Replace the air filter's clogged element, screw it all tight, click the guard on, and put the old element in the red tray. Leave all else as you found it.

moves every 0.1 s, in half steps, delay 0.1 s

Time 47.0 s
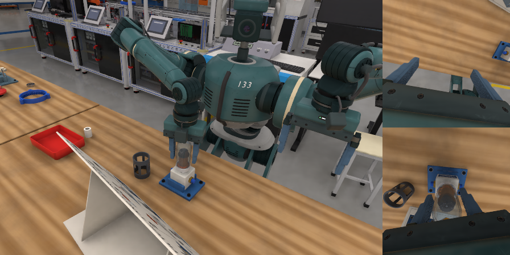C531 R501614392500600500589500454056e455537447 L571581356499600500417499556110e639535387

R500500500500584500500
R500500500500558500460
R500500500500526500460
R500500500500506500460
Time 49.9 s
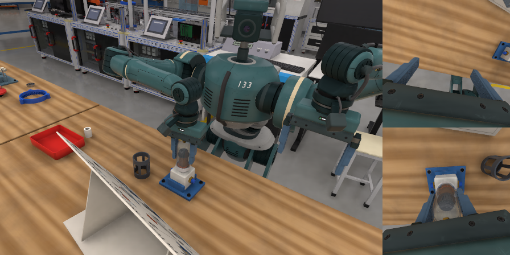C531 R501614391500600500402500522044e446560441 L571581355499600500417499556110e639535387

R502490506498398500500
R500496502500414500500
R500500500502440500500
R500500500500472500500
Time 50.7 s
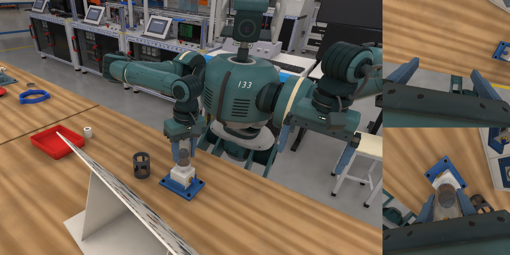C531 R501612392500600500414500449044e445562441 L571581356499600500417499556110e639535387

R500428500500526500500
R498412506500534500500
R478422528500542500500e492450533
R458446553500546500500
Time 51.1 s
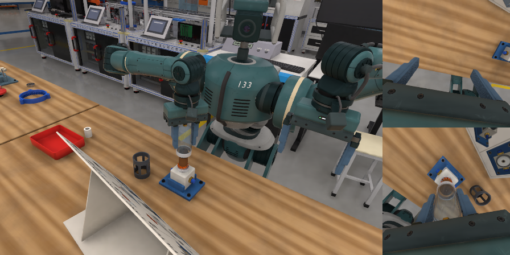C531 R501596393500600499405500469044e445553445 L572581356499600500417499556110e639535387

R443480572500546500500
R438512578502546500500
R445548568502550500500
R456576557502554500500e455530565
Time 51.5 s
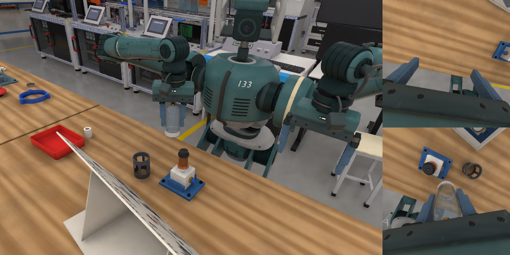C531 R490593406500600499400500499044e437552457 L571581356499600500417499556110e639535387

R469592542502552498500e466534548
R480598527500548498500e476538530
R489600515500544500500e483540513
R493596508500538500500e488538503
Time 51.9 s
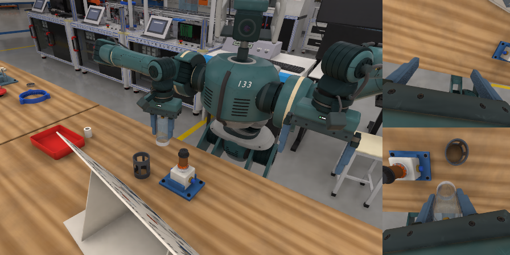C531 R482614416500600500409500541044e428562468 L571581356499600500417499556110e639535387

R498576502500524500500
R500554502500512500500
R500536500
R500524500
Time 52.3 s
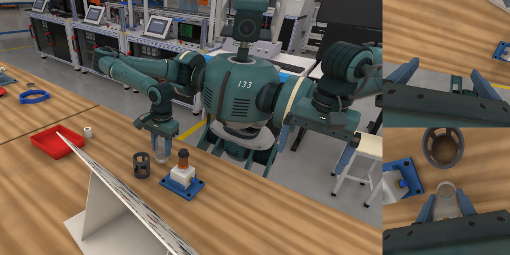C531 R482630417500600500417500556044e427568467 L571580356499600500417499556110e639535387

R500512500
hold
hold
R500502500500500498522
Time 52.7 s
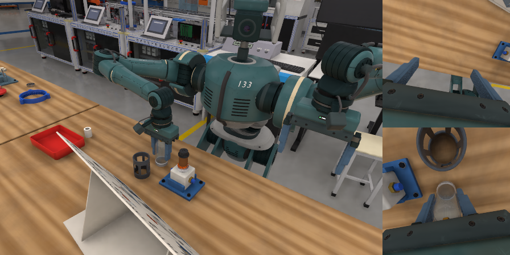C531 R482632417500600500417500555044e427568467 L572581356499600500417499556110e639535387

hold
hold
hold
hold
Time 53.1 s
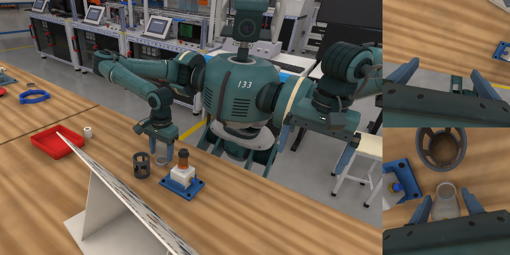C531 R482632417500600500417500556066e427569467 L571581356499600500417499556110e639535387

hold
R500488500
R500468500
R500444500
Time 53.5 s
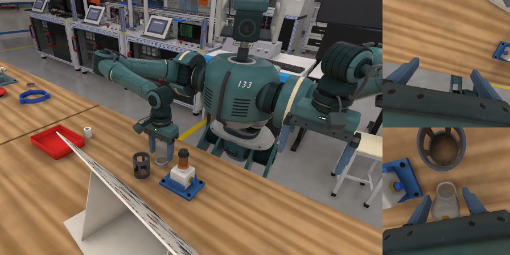C531 R482629417500600500417500556066e427567468 L571581356499600500417499556110e639535387

R500420500
R500416500500520502497
R500430498500556500500e512454507
R504448496500586500500e514454505
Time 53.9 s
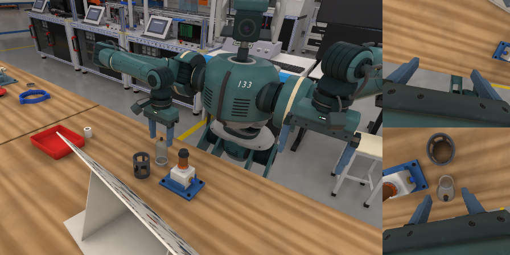C531 R482612417500600499429501570063e428559470 L572580356499600500417499556110e639535387

R505460492500602500500e516460499
R507468488502606500496e516464495
R511472487500608498500e519462493
R513474483500608498500e521462491
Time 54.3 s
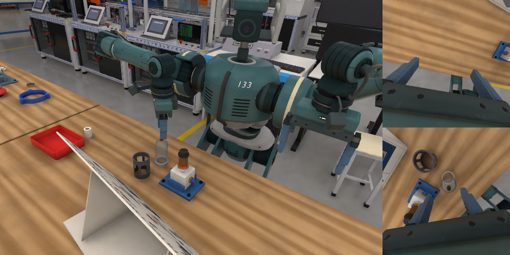C531 R484605415500600500499500600059e432550469 L571580356499600500417499556110e639535387

R515478481500608500500e523462490
R518482479500610500496e527462488
R518484477500610500500e529464486
R520488473500608500500e531464484
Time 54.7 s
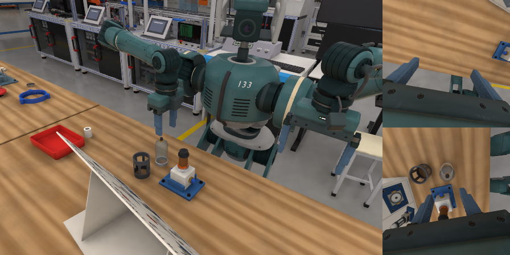C531 R487600410500600500573500568055e438542466 L572581356499600500417499556110e639535387

R522490472498608500500e535464481
R524492470500608500497e537464481
R524496468500608500500e542464479
R527498466500610500500e546466477
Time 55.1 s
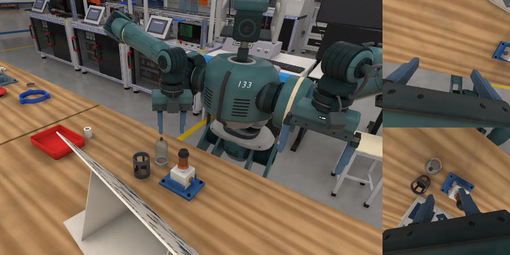C531 R492599403500600500600500494052e446534462 L571581356499600500417499556110e639535387

R527500466498610500500e548466477
R527502466498608500497e550468478
R524506468500608500500e552472480
R522510472500608500500e551474482
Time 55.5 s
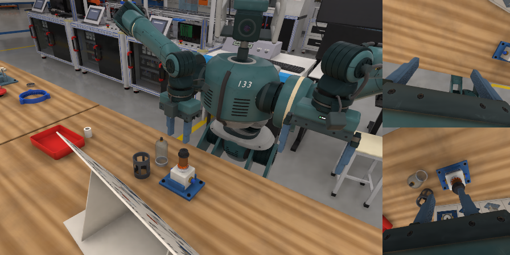C531 R498599396500600500564500423049e457527456 L572581356499600500417499556110e639535387

R518516475500608500500e551476486
R513522483498606500500
R507530490498600500500
R502530498500584500500
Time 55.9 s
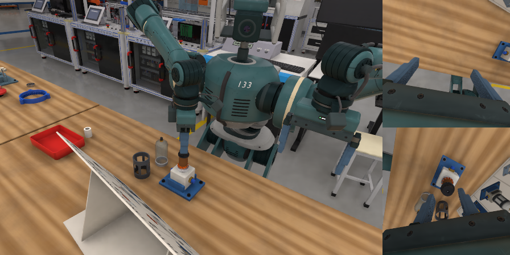C531 R501604392500600500490500400049e468523454 L572581356499600500417499556110e639535387

R500524500500560500500
R500516500500536500460
R500506500500516500460
R500500500500504500460
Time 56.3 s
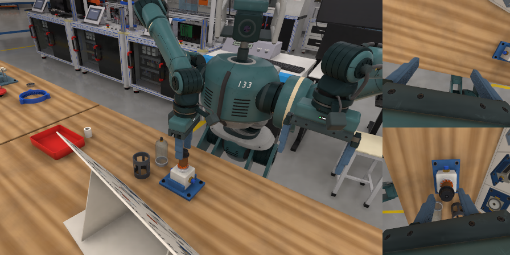C531 R501608392500600500460500408039e471521453 L571581356499600500417499556110e639535387

R500500500500500500461
hold
hold
hold
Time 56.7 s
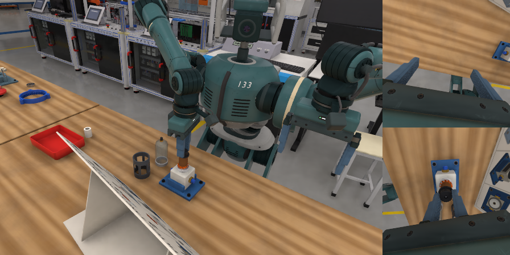C531 R501607391500600500460500409024e471521453 L571581356499600500417499556110e639535387

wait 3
R502500502500482500500
R502500502500460500500
R502500504500426500500
R502500504502396500500
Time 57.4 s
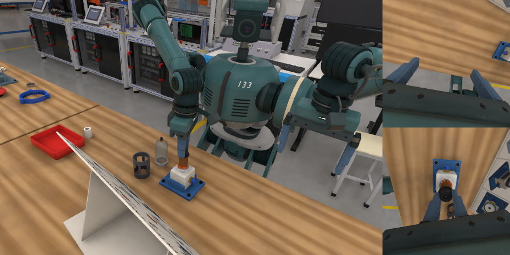C531 R501607391500600499478499402024e470522453 L571581356499600500417499556110e639535387

R504500504502384500500
R504500504502382498500
R504498506502380498500e463534489
R504498506502380500500
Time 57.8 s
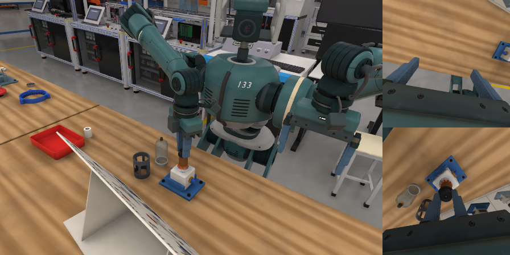C531 R501608391500600499567499426024e459531450 L571581356499600500417499556110e639535387

R503498508502382500500
R501498508502382500500
R501498508502382500500e477532490
R501498508502382500500e481530491
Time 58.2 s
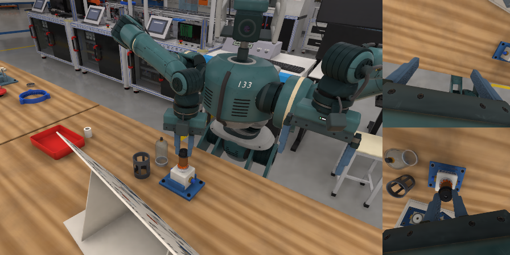C531 R501608391500600499600500504024e453538448 L572581356499600500417499556110e639535387

R499498508502382502500e481532491
R499498508502382502500e483532491
R497498508502382502500e484530493
R497498508502382502500e486528493
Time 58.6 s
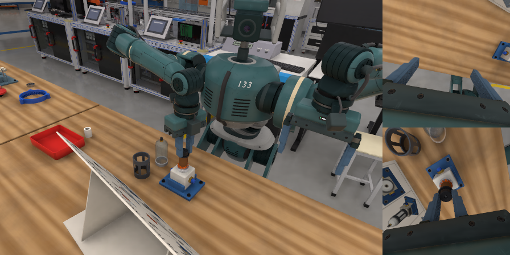C531 R502608391501600499561500579024e450545446 L572581356499600500417499556110e639535387

R498496506502382502500e489528491
R498496506500382504500
R496496504500382504500
R496496504500382502500
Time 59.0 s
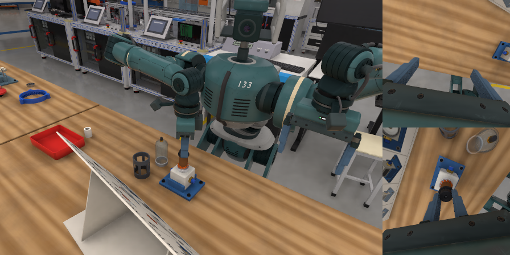C531 R502608392500600500479500598024e447551444 L572581356499600500417499556110e639535387

R496496502500382502500e492520495
R496496502500382502500
R498496502498382502500
R498496500498384502500
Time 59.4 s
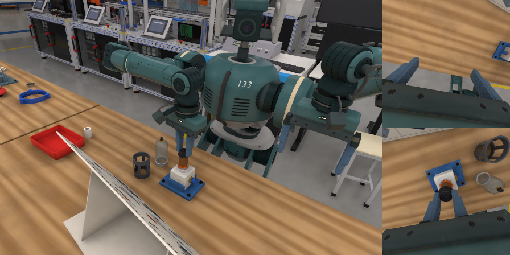C531 R501608392500600500411500546024e446557442 L571581356499600500417499556110e639535387

R498496500500384502500e498516496
R500496500500388500500
R500496500500402500500
R502496498500422500500
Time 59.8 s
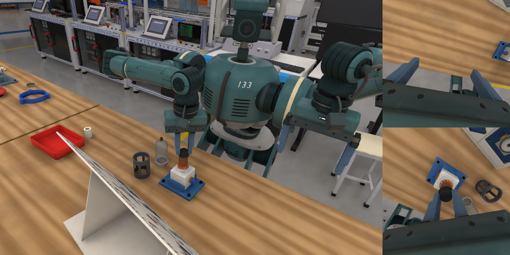C531 R501608392500600500406500467024e445561441 L571581356499600500417499556110e639535387

R502496498500454500500
hold
hold
R502496500498500500500
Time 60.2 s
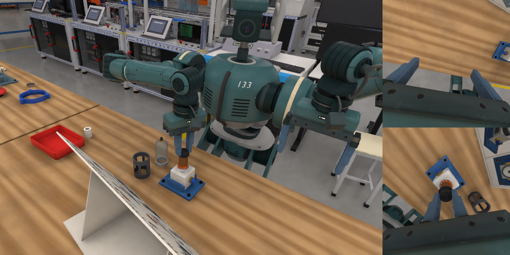C531 R501608392500600500414500448024e445563441 L571581356499600500417499556110e639535387

hold
hold
R500500500500500500500
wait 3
R500500500500500500514
R500500500500500500513
hold
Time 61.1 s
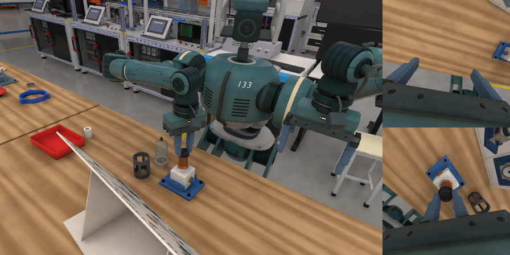C531 R501608392500600500415500448035e445563441 L572581356499600500417499556110e639535387

hold
R500500500500502500500
R502498500500524500500
R502496500500554500500
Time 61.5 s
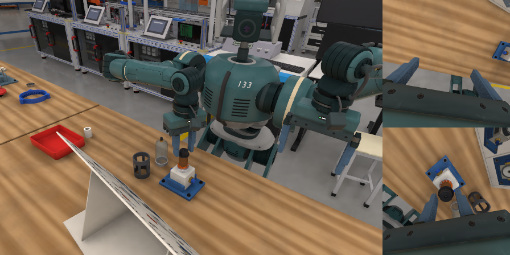C531 R501608392500600500411500454037e445562441 L571581356499600500417499556110e639535387

R502498500500580500500
R500500500500598500500
R500500500500606500500e504478506
R500500500500608498500
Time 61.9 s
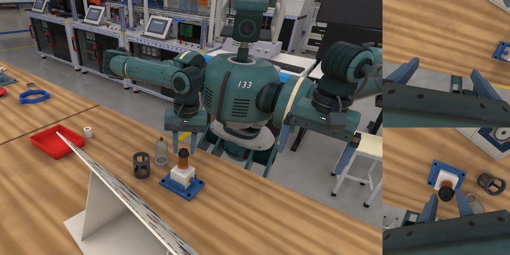C531 R501607392500600500401500511037e445560441 L571581356499600500417499556110e639535387

R500500500500608498500
R500500500500608498500
R500500500500608500500e505472508
R500500502500610500500
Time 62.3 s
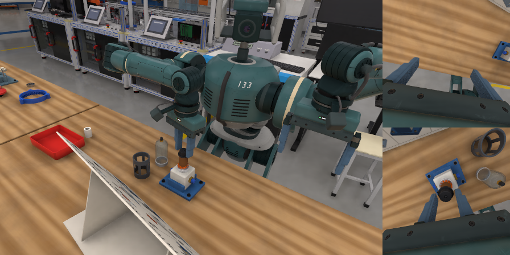C531 R501607392500600500449500586037e447554443 L571580356499600500417499556110e639535387

R500500500500608500500
R500500500500608498500
R500500500500608498500e509472509
R500500500500608500500
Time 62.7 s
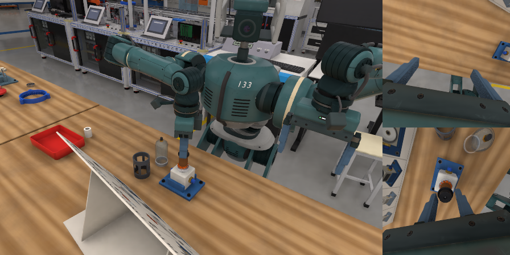C531 R501607392500600500527500596037e448549445 L571581356499600500417499556110e639535387

R500500500500608500500
R500500500500608500500
R500500500500610500500
R500500500500610500500e515468511
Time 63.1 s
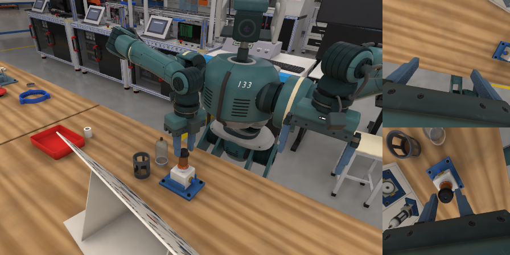C531 R501607392500600500589500546037e451543446 L571581356499600500417499556110e639535387

R500500500500608498500
R500498500500608500500
R500500500500608500500
R500500500500608500500e523466512
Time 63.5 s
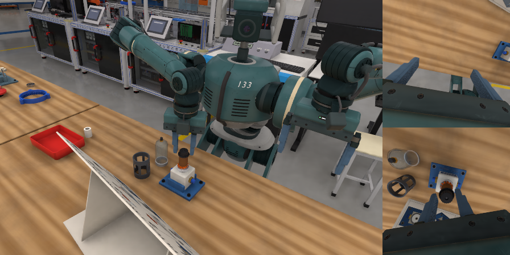C531 R501607392500600500594500466037e454537448 L571581356499600500417499556110e639535387

R500500502500608500500
R498500500500608500500
R500500500500596500500
R500500500500578500463
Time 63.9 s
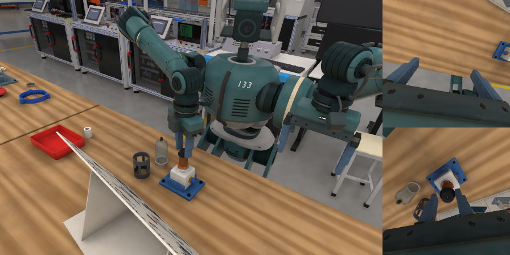C531 R501607392500600500543500410037e460530451 L571581356499600500417499556110e639535387

R500500500500548500500
hold
hold
hold
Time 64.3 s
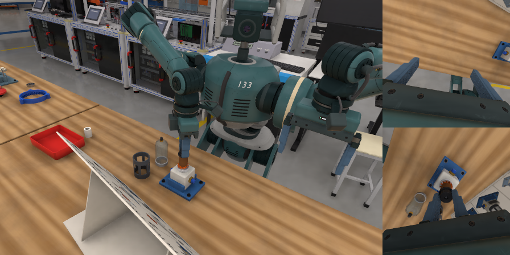C531 R502607391500600499523499403025e462528451 L572581356499600500417499556110e639535387

R498500504502476500500
R498500504502446500500
R498500504500418500500e480520495
R498500504500398502500
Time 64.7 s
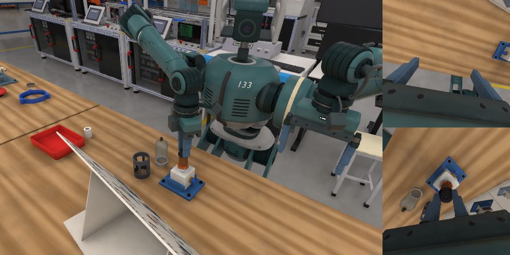C531 R502607391501600499555499416025e459531450 L572581356499600500417499556110e639535387

R500498504500390502500
R500498504500390500500
R500498504502388500500
R500498504502388502500
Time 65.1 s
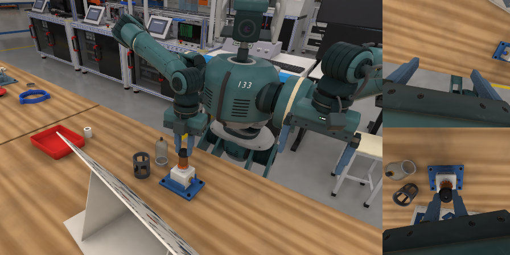C531 R501607391500600499598500482025e453538448 L571581356499600500417499556110e639535387

R500498504500388502500e482526493
R500498504500388500500
R500498504500388500500
R500498504500390502500
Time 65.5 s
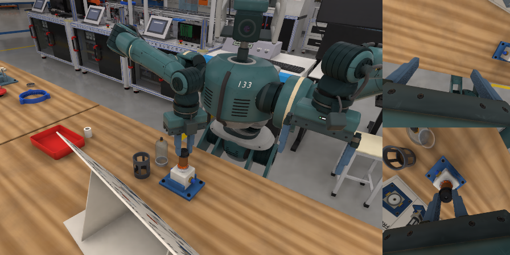C531 R501607391501600499580500559025e450545446 L571581356499600500417499556110e639535387

R500498504500390502500e490524493
R502498504500388502500
R502498504500388502500
R502498504500388500500
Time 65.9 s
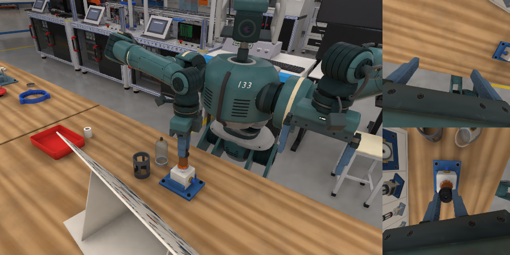C531 R501607391500600500512500599025e448550444 L571581356499600500417499556110e639535387

R502496504500388500500e492522493
R502496504500388500500
R502496504500388500500
R502496504500388500500
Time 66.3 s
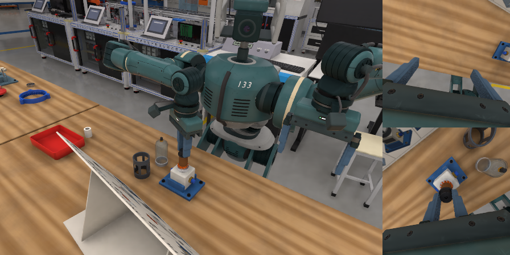C531 R501607391500600500436500577025e446556443 L571581356499600500417499556110e639535387

R502496504500388500500e496516496
R502496504500390502500
R502496504500390502500
R502496504500390502500
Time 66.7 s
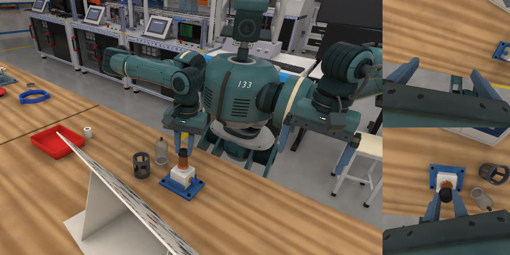C531 R501607391500600500400500506025e445560441 L571581356499600500417499556110e639535387

R502496504500400502500
R502496504500418502500
R500496504500448502500
R500496504500478500500
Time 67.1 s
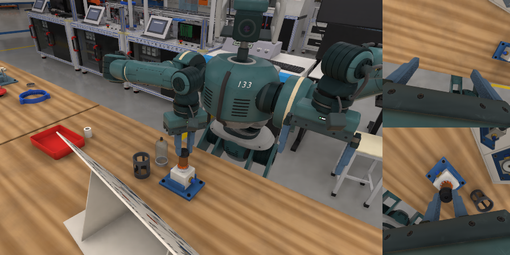C531 R501607391500600500413500451025e445563440 L571581356499600500417499556110e639535387

hold
hold
R500500502500500500500
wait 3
R500500500500500500500
hold
hold
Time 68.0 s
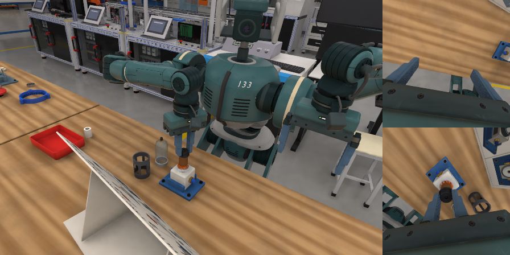C531 R501607391501600499414500450025e445564440 L571581356499600500417499556110e639535387

hold
R500500500500500500514
R500500500500500500512
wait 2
R500500500500502500500
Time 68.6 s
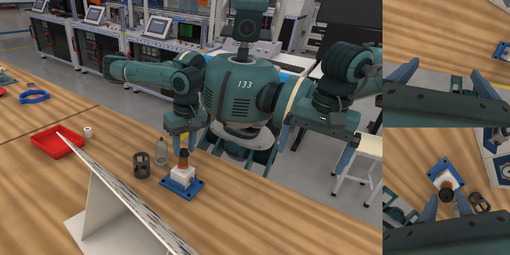C531 R501607391501600499414500450037e445564440 L572581356499600500417499556110e639535387

R500498502500524500500
R500496504500552500500
R500496502502580500500
R500498500502598500500
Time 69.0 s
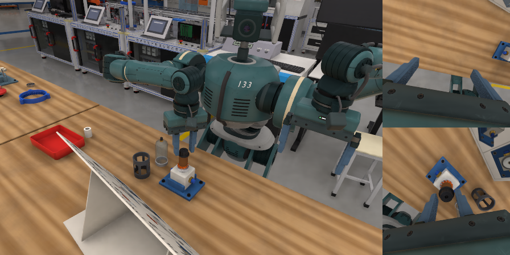C531 R501607392500600500403500475037e445562441 L571581356499600500417499556110e639535387

R500500500500606500500e502480506
R500502500500608500500
R500500500500610500500
R500500500500610498500e503476508
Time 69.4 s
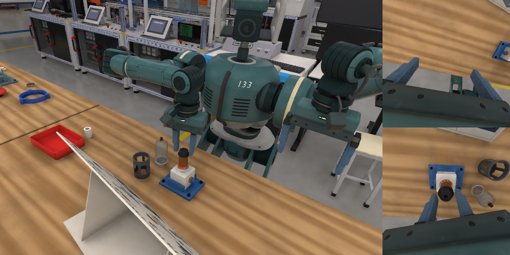C531 R501607392500600500414500551037e446558442 L571580356499600500417499556110e639535387

R500500500500608498500
R500500500500608500500
R500500500500608500500
R500500500498608500500e505474508
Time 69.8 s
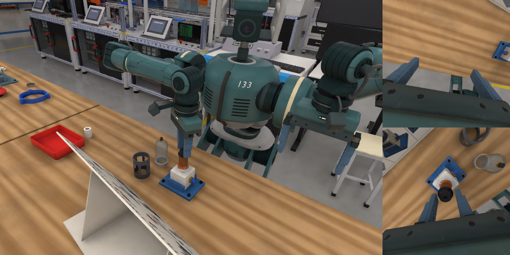C531 R501607392500600500479500598037e447553443 L571581356499600500417499556110e639535387

R500500502500608500500
R500498500500608500500
R500500500500608498500
R500500500500608498500e511470511
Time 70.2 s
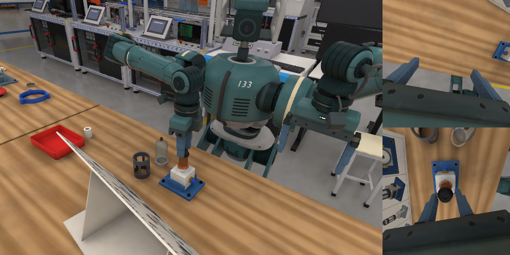C531 R501607392500600500557500582037e448548445 L572581356499600500417499556110e639535387

R500500500500608500500
R500500500500610500500
R500500500500608500500
R500500500500608500500
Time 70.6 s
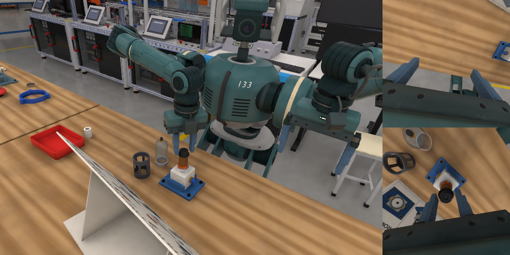C531 R501607392500600500599500515037e451542447 L572581356499600500417499556110e639535387

R500500500500608500500e519468511
R498500500500608500500
R498500500500608500500
R500500500500608500500
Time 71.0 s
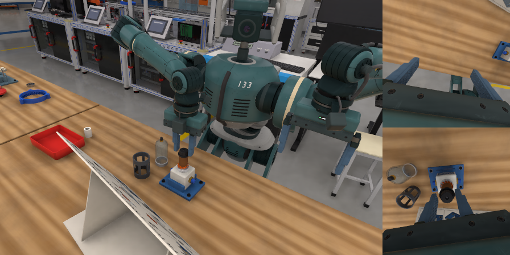C531 R501607392500600500579500438037e456535449 L572581356499600500417499556110e639535387

R500500500500594500500
R500500502500576500463
R500500500500546500500
R500500500
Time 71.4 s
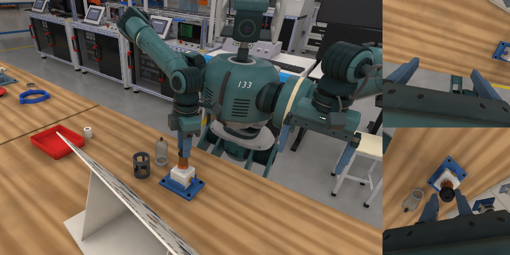C531 R501607392500600499526499403028e459531450 L572581356499600500417499556110e639535387

hold
R498500504502496500500
R498500504502472500500
R498500504502444500500e486512497
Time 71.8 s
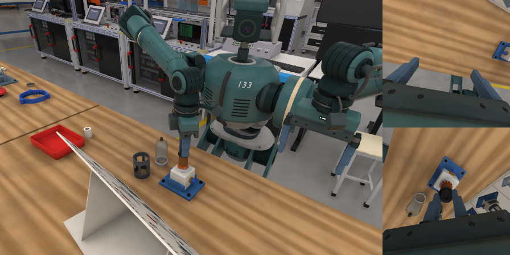C531 R502607391500600499526499403024e459531450 L572581356499600500417499556110e639535387

R498500504500416500500
R498500504500398500500
R500500504500390502500
R500498504500390502500
